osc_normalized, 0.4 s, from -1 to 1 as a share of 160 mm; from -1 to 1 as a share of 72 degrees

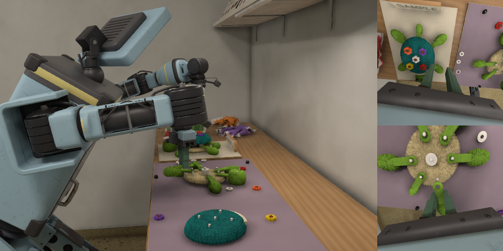R 415 30 84, 0 -1 -100, 34 -94 1, 18. L 506 373 192, 0 -1 -100, -13 -99 1, 28. Base. Camera 353 -1102 440, 7 98 -19, 100 -8 -3

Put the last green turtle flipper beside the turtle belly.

[0.010, 0.004, -0.013, 0.004, -0.004, 0.008, 1.00, 0.000, 0.000, 0.000, 0.000, 0.000, 0.000, 0.49, 0.000, 0.000, 0.000]
